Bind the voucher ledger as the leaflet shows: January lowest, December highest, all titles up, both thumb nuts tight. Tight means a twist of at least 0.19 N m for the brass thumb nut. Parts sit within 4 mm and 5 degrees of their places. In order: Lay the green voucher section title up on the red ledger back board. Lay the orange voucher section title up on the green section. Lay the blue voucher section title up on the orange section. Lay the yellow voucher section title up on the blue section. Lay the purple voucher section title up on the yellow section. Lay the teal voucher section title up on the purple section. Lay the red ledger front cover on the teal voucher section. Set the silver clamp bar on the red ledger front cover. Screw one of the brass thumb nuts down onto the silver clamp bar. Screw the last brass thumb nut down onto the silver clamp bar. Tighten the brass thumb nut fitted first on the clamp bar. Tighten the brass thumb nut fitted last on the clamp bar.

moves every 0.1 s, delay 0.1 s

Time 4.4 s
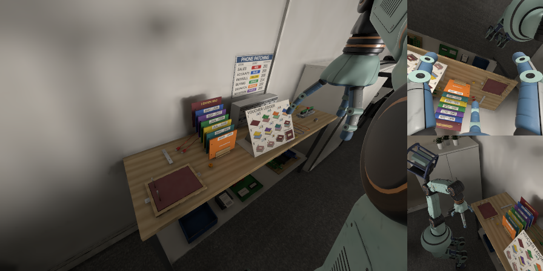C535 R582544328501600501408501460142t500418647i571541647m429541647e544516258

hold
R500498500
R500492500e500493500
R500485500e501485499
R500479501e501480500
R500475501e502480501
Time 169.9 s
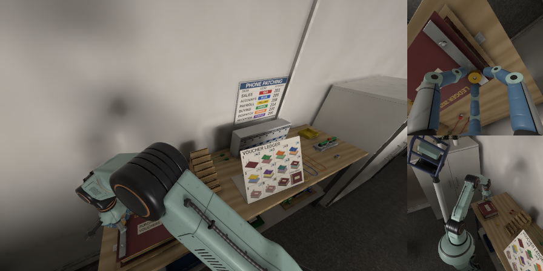C535 R412663313500600500418500557036t500474646i522513646m477513646e478553285

R500500500500445500500
R500500500499446500500
R500500500499445500500
R500500500500446500500
R500500500500446500500
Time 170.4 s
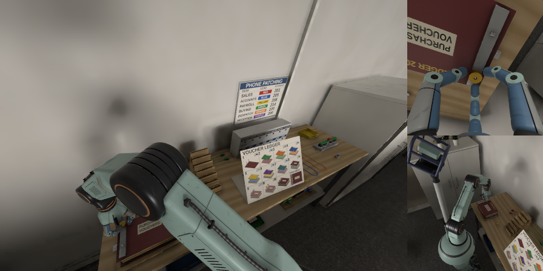C535 R412663312500600500409500458036t500474646i522513646m477513646e478553285

R500500500500445500500
R500500500499446500500
R500500500499446500500
R500500500500446501500
R500500500500445501500
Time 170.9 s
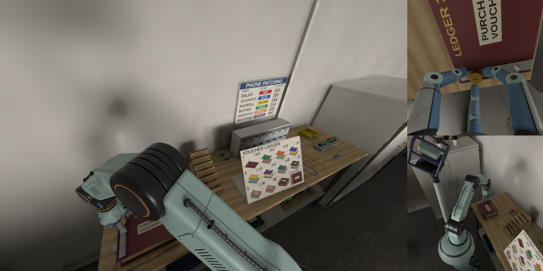C535 R412663312500600500490500401036t500474646i522513646m477513646e478553285

R500500500500445500500
R500500500500447500500
R500500500499446500500
R500500500499448500500
R500500500500468500500
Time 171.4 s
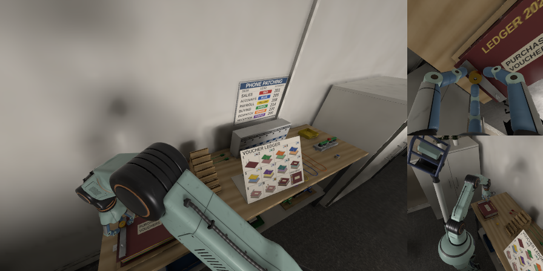C535 R412663313500600500580500439036t500474646i522513646m477513646e478553285

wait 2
R500500500500500500500
hold
Rt500505500i496497500m505498500
Rt500511500i490494500m510495500
R500500500500501500500t500511500i490494500m510494500
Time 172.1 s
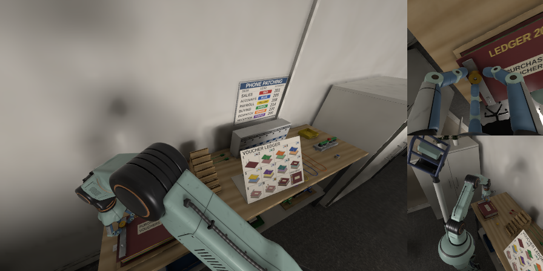C535 R412663312500600500585500447027t500479646i519511647m481511647e478553285

R500500500500502500500t500502500i497498499m504498499
R500500500500504500500t500505496i492495495m509495494
R500500500500508500500t500512493i485491490m516490489
R500500500500514500500t500515492i481490489m519488488
R500499500500530500500
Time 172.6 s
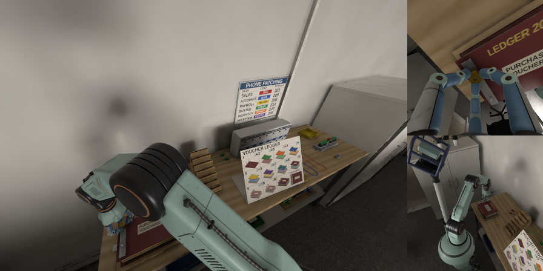C535 R412663312500600500577500436019t500483645i516508646m485510646e478553285

R500499500501546500500t500513494i482492490
R500499500501553500500m517488489
R500499500500555500500
R500499500500554500500
R500499500501553500500
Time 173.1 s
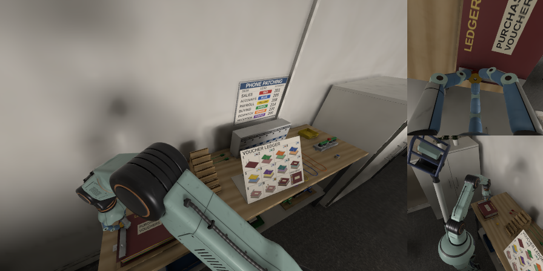C535 R412663312500600500491500400019t500483645i516507646m485510646e478553285

R499499500501553500500i481493490
R499499500500554500500
R500499500500554500500
R499499500500554500500
R499499500500555500500
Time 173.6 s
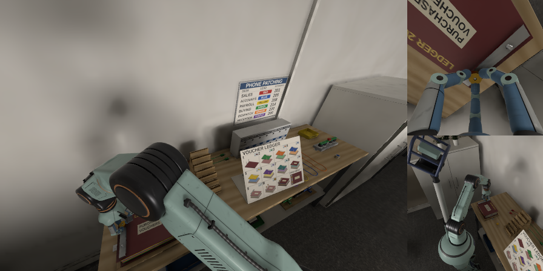C535 R412663312500600500410500456019t500482646i516507645m485509646e478553285

R500499501500554500500
R500499501501554500500i481494490m516487490
R500499501501554499500
R500499501500554500500
R500499501500554500500
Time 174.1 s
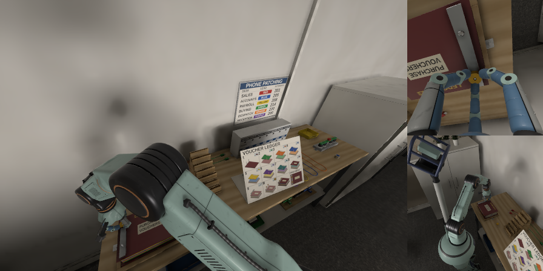C535 R412663312500600500416500555019t500482646i515508645m484508646e478553285

R500499501500555500500
R500499501501555500500
R501499501501554500500
R501499500500555500500
R501499500500554500500
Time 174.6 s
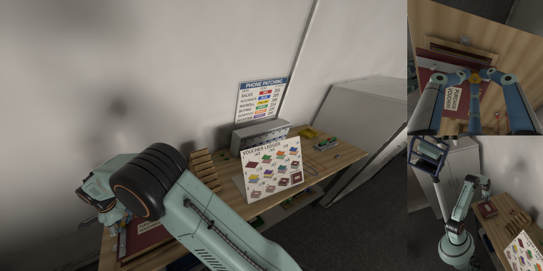C535 R412663312500600500505500600019t500482646i515508645m484508646e478553285

R501499500501554499500
R501499500501554499500
R501500500500554500500
R501499500500554500500
R501499500501554500500
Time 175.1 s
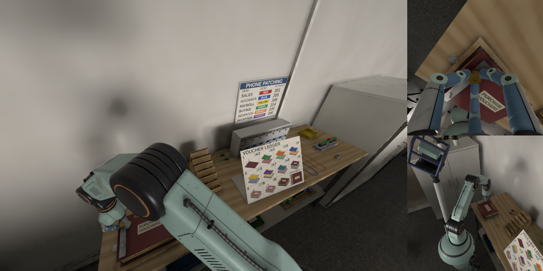C535 R412663312500600500588500547019t500482646i515508645m484508646e478553285

R500500499501555500500
R500499499500551500500
R500499499500531499500
hold
hold
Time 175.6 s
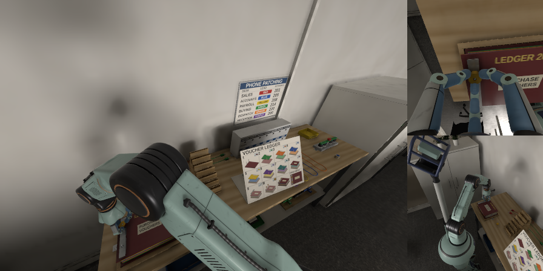C535 R412663312501600500598499479019t500482646i514508645m484508646e478553285

Rt500514493i483494491m518488489
Rt500511495i487495493m514491492
R500499499500499500500t500504499i495498498m505497498
R500499499500497501500t500499500i501500500m499500500
R500499499500492501500t500497500i502501500m497501500
R500500499500486500500t500495500i504502500m495502500
R500500499500470500500t500494500i505504500m495503500
